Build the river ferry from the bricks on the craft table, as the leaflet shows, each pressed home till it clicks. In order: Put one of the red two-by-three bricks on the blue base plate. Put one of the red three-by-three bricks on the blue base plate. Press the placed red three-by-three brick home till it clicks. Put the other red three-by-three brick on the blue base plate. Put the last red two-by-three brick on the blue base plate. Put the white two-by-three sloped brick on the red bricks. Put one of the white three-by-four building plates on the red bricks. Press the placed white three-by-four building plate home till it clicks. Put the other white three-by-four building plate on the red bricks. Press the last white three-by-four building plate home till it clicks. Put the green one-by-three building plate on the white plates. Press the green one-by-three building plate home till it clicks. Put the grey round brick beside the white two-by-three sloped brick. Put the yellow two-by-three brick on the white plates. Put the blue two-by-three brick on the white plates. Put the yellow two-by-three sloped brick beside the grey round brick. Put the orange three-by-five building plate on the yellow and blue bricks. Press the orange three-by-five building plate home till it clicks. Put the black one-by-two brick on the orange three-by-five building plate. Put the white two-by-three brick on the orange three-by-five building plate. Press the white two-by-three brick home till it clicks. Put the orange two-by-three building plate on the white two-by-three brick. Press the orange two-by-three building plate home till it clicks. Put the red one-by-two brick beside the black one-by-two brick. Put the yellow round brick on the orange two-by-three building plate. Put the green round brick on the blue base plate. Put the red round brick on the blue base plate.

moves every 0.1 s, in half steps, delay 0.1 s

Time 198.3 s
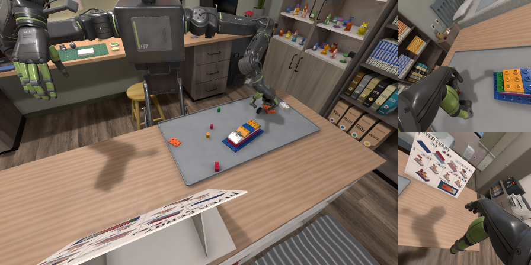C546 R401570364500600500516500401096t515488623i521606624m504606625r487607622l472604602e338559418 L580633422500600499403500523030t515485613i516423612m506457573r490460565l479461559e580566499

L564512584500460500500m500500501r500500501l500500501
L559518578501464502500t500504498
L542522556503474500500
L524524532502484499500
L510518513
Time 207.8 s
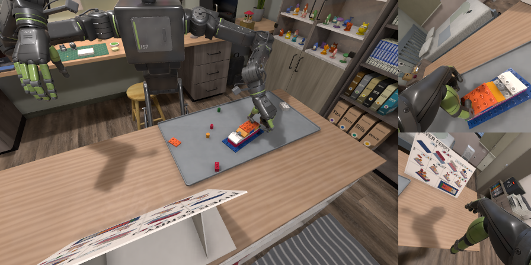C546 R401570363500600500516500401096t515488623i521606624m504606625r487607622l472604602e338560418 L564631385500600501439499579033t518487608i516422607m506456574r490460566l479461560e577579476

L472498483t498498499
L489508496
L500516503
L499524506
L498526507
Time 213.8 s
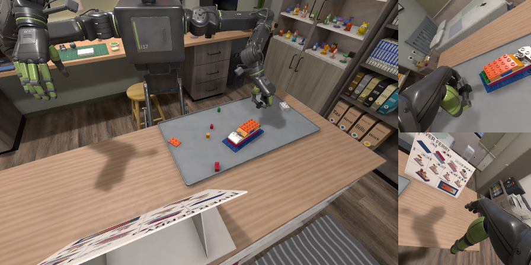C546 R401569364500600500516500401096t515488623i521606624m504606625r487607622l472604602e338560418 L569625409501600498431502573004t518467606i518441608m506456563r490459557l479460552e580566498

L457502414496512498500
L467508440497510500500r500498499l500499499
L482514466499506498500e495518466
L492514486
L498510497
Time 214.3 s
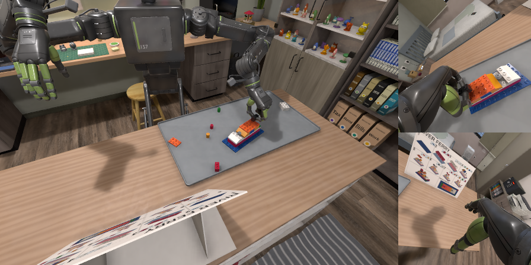C546 R401569364500600500516500401096t515488623i521606624m504606625r487607622l472604602e338559418 L562628394502600497437504577004t518467606i518441608m506455563r490457556l478459551e579575484

L498508501
hold
hold
hold
L498500504500504500500
L498500504500506500500
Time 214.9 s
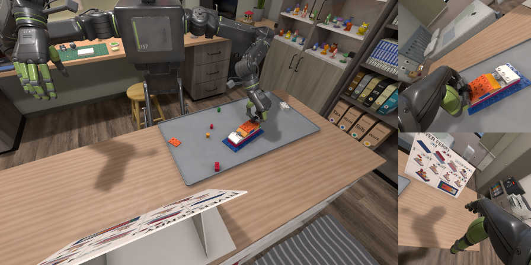C546 R401570364500600500516500401096t515488623i521606624m504606625r487607622l472604602e338559418 L561630394502600497438504578004t518467606i518441608m506455563r490457556l478459551e579576484

L500502503
L500504503
L498506501
L498504501
L498502501
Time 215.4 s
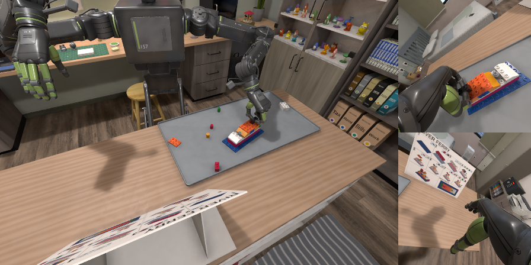C546 R401569364500600500516500401096t515488623i521606624m504606625r487607622l472604602e338559418 L562631394502600497439504579004t518467606i518441608m506455563r490457556l478459551e579576485

hold
L498502501
hold
hold
hold
L498504501t501487494i503514492
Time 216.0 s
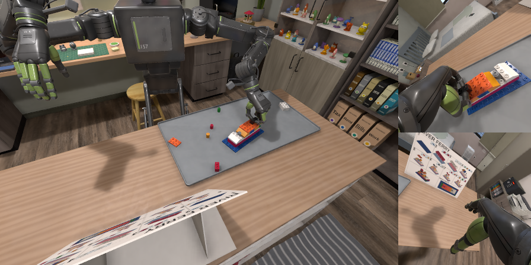C546 R401570364500600500516500401096t515488623i521606624m504606625r487607622l472604602e338559418 L562631394502600497439504579004t518467606i518441608m506455563r490457556l478459551e579576485

L498508501t501486493i503516491
L500512503t501485492i503516490
L500514503
hold
hold
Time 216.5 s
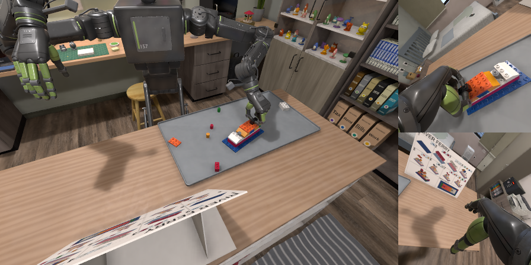C546 R401569364500600500516500401096t515488623i521606624m504606625r487607622l472604602e338559418 L562632394502600496439504579004t519467606i520441608m506455563r490457556l478459551e579576485

L498506501t500489495i500513493
L498498501t500496499i500505498
Lt501501500i501499500
L500498503t501504501i501497500
L498498501t500505500i500496500
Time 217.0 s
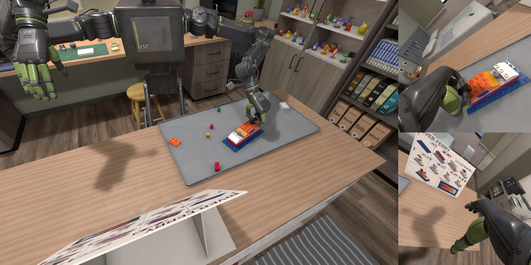C546 R401570363500600500516500401096t515488623i521606624m504606625r487607622l472604602e338559418 L561632394502600497439504579006t518468606i519439608m506455563r490457556l478459551e579576485

L498496501t500504500i501497500
L500484500t500501500i500497500m500501503r500501502l500501501
L502470503t499504500i499494500m500501506r500503503l501502505
L515460516500504500500t497513503i496483503r500501505l500501504
L531458531501510502500t497512504i496484504m500500506r500501503l500501503
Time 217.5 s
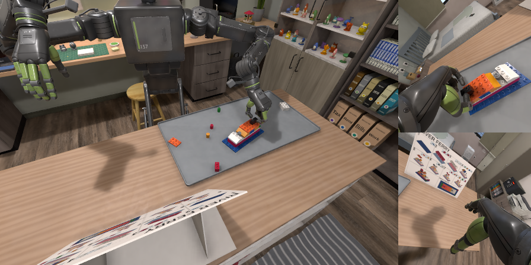C546 R401570363500600500516500401096t515488623i521606624m504606625r487607622l472604602e338559418 L563627395502600497440503580019t517476607i518430609m506457568r490459559l478460554e579574487

L556472550501516502500t498510504m500500506r500500502l501501505
L579488568501520502500t499506502r500500502
L591496579501522502500m500500503r500500502
L592496581501524502500r500500502
L592498581501524502500r500500502
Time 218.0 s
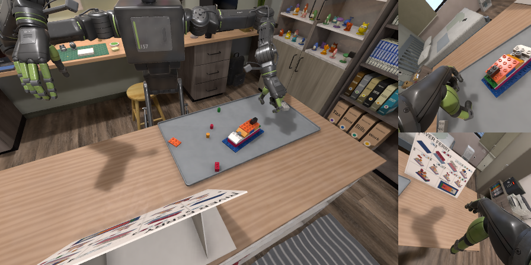C546 R401569364500600500516500401096t515488623i521606624m504606625r487607622l472604602e338559418 L584624413500600499456501590035t515488611i515419612m506457574r490459563l479461559e579555510

L589502578500524500500r500500502e480450556
L584508574500524500500r500500502e483470541
L581512569500522500500e489492531
L575528566500520500500r500501501e496514521
L570550562500520500500
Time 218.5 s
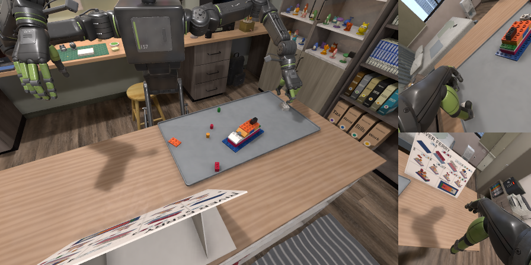C546 R401569364500600500516500401096t515488623i521606624m504606625r487607622l472604602e338559418 L607628433500600499475501597036t515488611i515419612m506457574r490459565l479461559e575549520

L550558545502516499500
L525550523502510499500
L507532510
L500518503
L497508502
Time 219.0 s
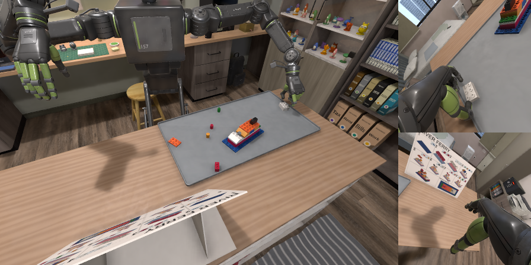C546 R401569364500600500516500401096t515488623i521606624m504606625r487607622l472604602e338560418 L615640439500600500482500598036t515488611i515419612m506457574r490460566l479461559e576555518

L498504501
L498500501
hold
hold
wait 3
L497496500
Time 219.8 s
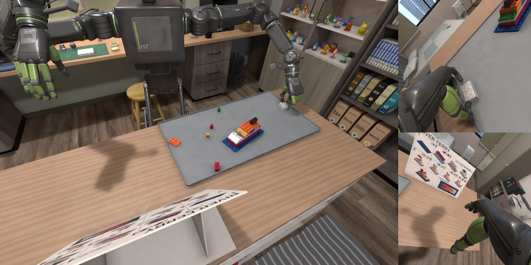C546 R401569364500600500516500401096t515488623i521606624m504606625r487607622l472604602e338559418 L615641439500600500482500598036t515488611i515419612m506457574r490460566l479461559e576555518

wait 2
L496504501
L496508501
L497510500
L499510498499502498500
L497508500
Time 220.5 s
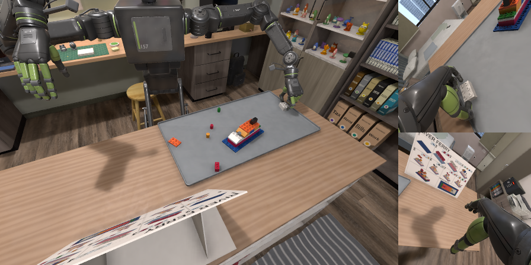C546 R401569364500600500516500401096t515488623i521606624m504606625r487607622l472604602e338559418 L614643439500600500483500598036t515488611i515419612m506457574r490460566l479461559e577556517

L498504501500500500500t501495496i501506495
L498500501i501510496
L498500501i501504496
Lt501496499i501504499
Lt500497499
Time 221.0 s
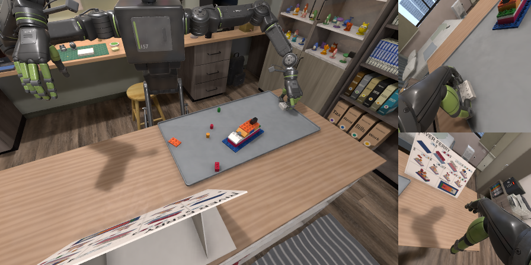C546 R401569364500600500516500401096t515488623i521606624m504606625r487607622l472604602e338559418 L615644439500600500483500599028t516483607i516425608m506457574r490460566l479461559e577557517

Lt500496499i500505499m500500498r500499498l500499499
Lt500496499i500505499m500500497l500499498
Lt500496499m500500497r500500497
Lm500500497r500500498l500500498
L497496500
L497490500
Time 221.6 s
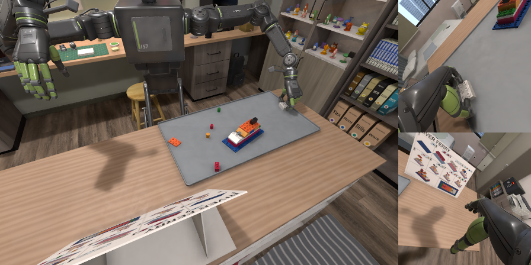C546 R401569364500600500516500401096t515488623i521606624m504606625r487607622l472604602e338559418 L614644439500600500483500599027t516483607i516425608m506457570r490460563l479460557e577557517

L498478501
L497460500t500495499i501507498m500500499r500499499l500499499
L492444496500498500500
L478428484500496500500t500494498i501508497m500500498r500499498l501499498
L461418472500492500500
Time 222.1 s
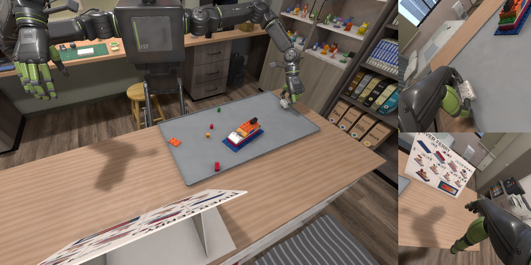C546 R401569364500600500516500401096t515488623i521606624m504606625r487607622l472604602e338559418 L613635438500600499482501598027t516482607i516426608m506457569r490459561l478460556e575552520

L442428454498486501500t500492498i501509497m500499498r500500498
L426444439500482503500i502510497m500499498l500500499
L415460429500480503500e507498477
L411474427500480503500t500490497i502512496m500500498r499499498l500500498
L411484427500478503500
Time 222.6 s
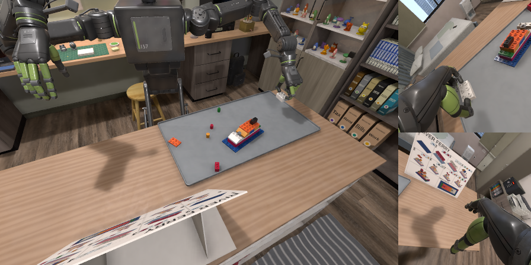C546 R401570364500600500516500401096t515488623i521606624m504606625r487607622l472604602e338560418 L595620423499600499468500595027t516482607i517426608m506456566r490459559l479459554e576549517

L411492427500478503500
L410496425497478502500t500488496i502513495m500500498r500499498l500499499
L410496425497478502500
L411498427498478501500
L409500426498478501500
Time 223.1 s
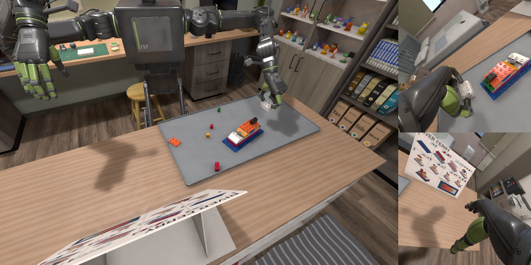C546 R401569364500600500516500401096t515488623i521606624m504606625r487607622l472604602e338560418 L571618403497600498450500587027t517482608i517425608m506456563r490457557l478458552e580566496

L411510429498480501500e485570388
L420520438498482501500
L447530460500488500500
L476536485500494500500
L494528499
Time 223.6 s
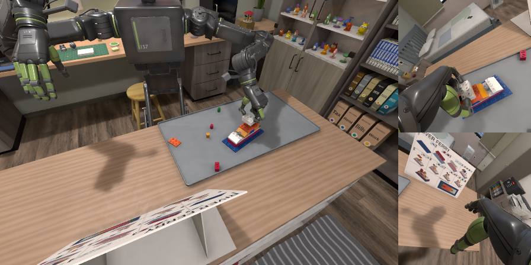C546 R401570363500600500516500401096t515488623i521606624m504606625r487607622l472604602e338559418 L552624386496600497437500578027t517482608i517425608m506456563r490457556l478458551e576581475

L500516503
L500508503
hold
L500500500
hold
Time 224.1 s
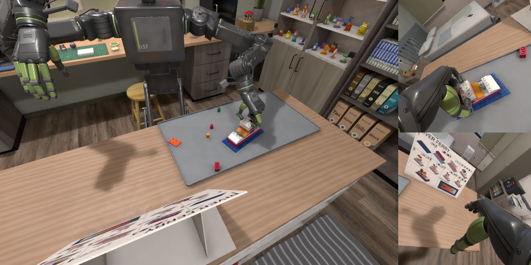C546 R401569364500600500516500401096t515488623i521606624m504606625r487607622l472604602e338559418 L552627386496600496437501578027t517482608i517425608m506456563r490457556l478458551e576582475

L500498503
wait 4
L501498502
hold
hold
L500498503
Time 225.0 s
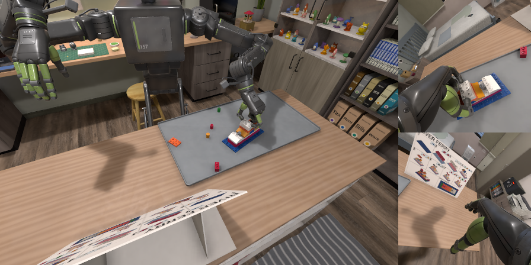C546 R401570364500600500516500401096t515488623i521606624m504606625r487607622l472604602e338559418 L552627386496600496437501578027t517482608i517425608m506456563r490457556l478458551e576582476

hold
L500498503496500505500
L501496502491502512500
L502496503490504510500
L501498504495502506500
L498500501
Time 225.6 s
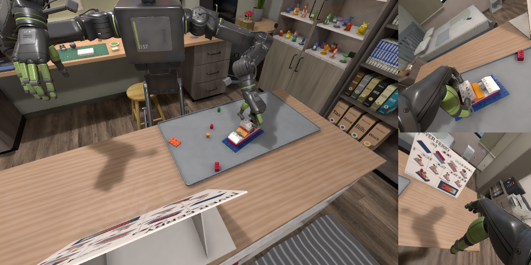C546 R401569364500600500516500401096t515488623i521606624m504606625r487607622l472604602e338559418 L552627387489599491438500579027t517482608i517425608m506456563r490457556l478458551e577580480

hold
L498500501
L500502503
L500502503
L500502503
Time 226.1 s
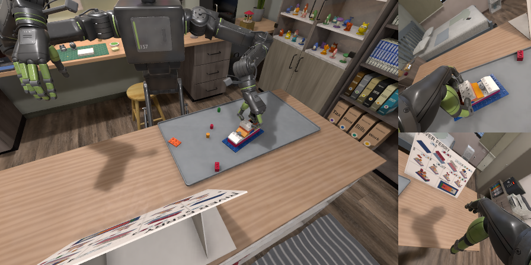C546 R401570364500600500516500401096t515488623i521606624m504606625r487607622l472604602e338559418 L552628386489599491438500579027t517482608i517425608m506456563r490457556l478458551e577580480

L498502501
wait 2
L500500503t499491498i501510497m500499500
L500498503t500497499i501504499m500499500
Lt499501500i500499500m500501500
Lt500503501i500496500m500501500
